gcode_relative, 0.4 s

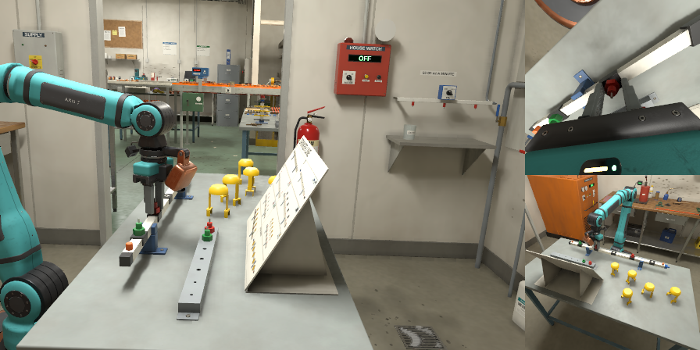R 427 -5 90, 0 -1 -100, 19 98 -1, 32. Camera 865 -1007 446, -16 96 -24, 98 17 4

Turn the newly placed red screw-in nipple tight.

G91 G1 X0.1 Y-0.3 Z0.0 A-0.2 B0.1 C13.8 S0.0
